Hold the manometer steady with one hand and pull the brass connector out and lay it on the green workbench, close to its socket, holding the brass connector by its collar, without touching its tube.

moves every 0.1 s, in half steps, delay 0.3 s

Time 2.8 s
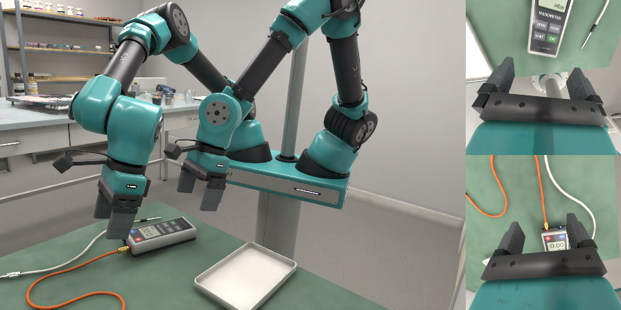C517 R449580384478596484443500582075 L485578414478597486441499581094

hold
R503502499500500500460 L498502499500500500492
R503514499500500500460 L491516492
R503526499500498500460 L483532485500498500500
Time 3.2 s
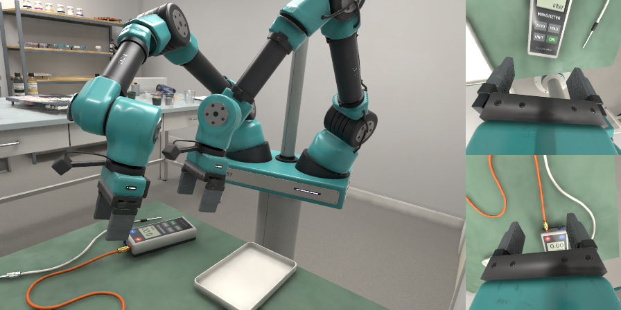C517 R449580384479597485443500582075 L484579414479597485443500582094

R503538502500498500462 L478546482
R505540503 L476548481
R505538503 L481544484
R503532502 L486534489
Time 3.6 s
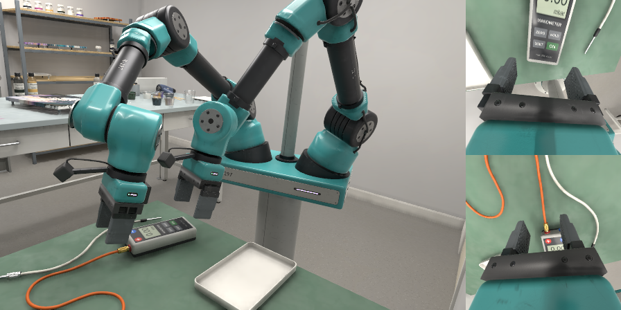C517 R450584384479597485442500582050 L482583412479597485442500582086

R501522503 L490526494
R501516503 L491518495
R502508501
R500504500 L499502497
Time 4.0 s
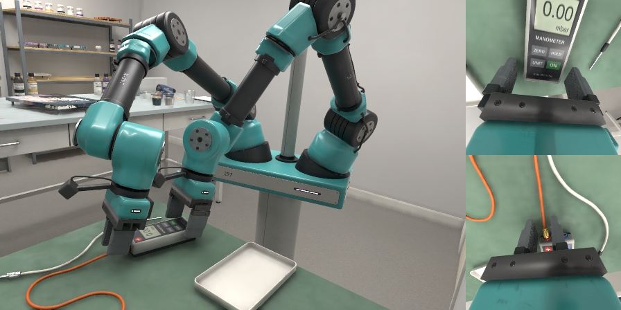C517 R450592384479597485442500582025 L478592409479597485442500582086

hold
hold
R500500500500500500474 L500500500500500500460
L500500500500500500460
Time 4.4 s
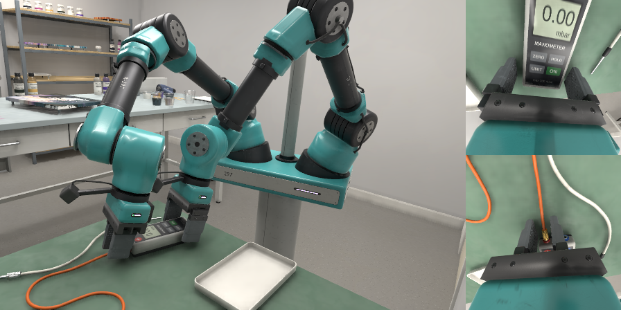C517 R451594385479597485442500582025 L477594408479597485442500582086

L500500500500500500460
L500500500500500500460
L500500500500500500460
L500500500500500500490
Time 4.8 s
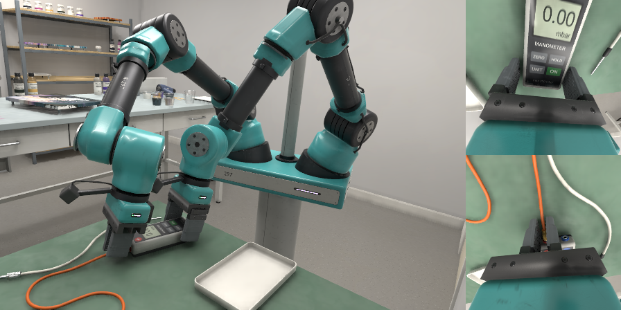C517 R451594385479597485442500582010 L477594408479597485442500582072

L500500500500500500490
R497500498 L500500500500500500490
R491500495
R486500489
R480500486
R475500483
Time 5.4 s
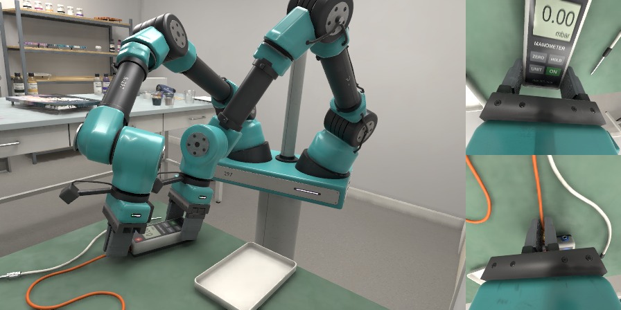C517 R450594385479597485442500581008 L477594408479597485442500582065

R475502483
R477504484
R480508486
R487510490
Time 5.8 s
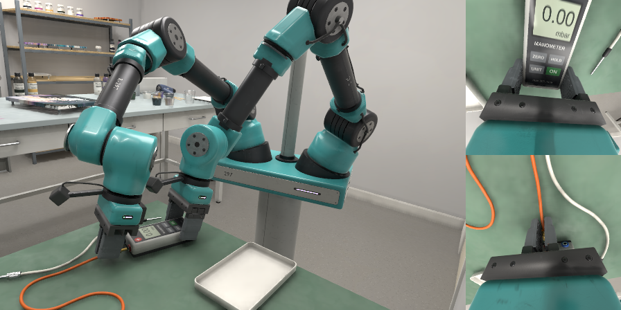C517 R448594383479597485442500581008 L477594408479597485442500582065

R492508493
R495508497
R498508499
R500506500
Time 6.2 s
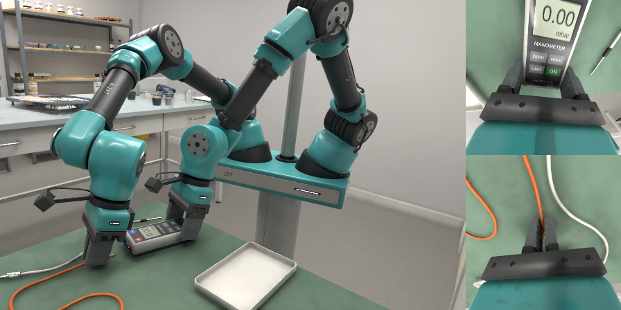C517 R443595379479597485442500581008 L477594408479597485442500582065

hold
hold
hold
R500506500500500500522 L500500500500500500522
hold
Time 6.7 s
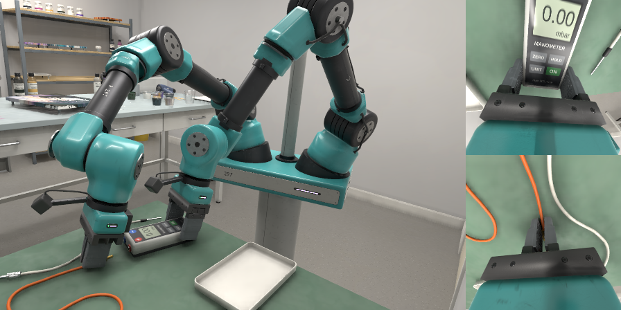C517 R442596379479597485442500582008 L477594408479597485442500582065

hold
hold
hold
R498506503 L500500500
R498492503 L502488501
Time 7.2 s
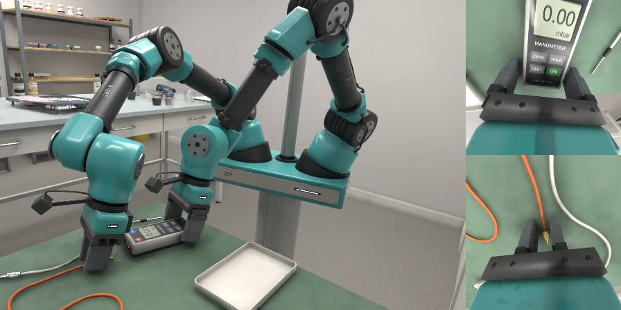C517 R443596378479597484442501582029 L477594408479597485442500582085

R501470503 L503466502
R505438503 L511440509
R512416507 L522420518
R516406512 L531410523
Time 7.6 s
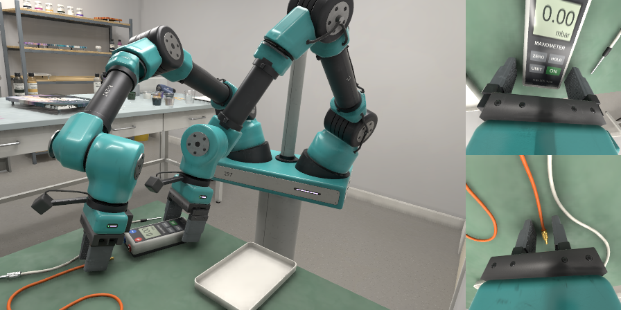C517 R442596379479597485442500582030 L477593408479597485442500582087

R519406511 L537414524
R516422512 L532426524
R513440510 L526442518
R507464504 L516466512
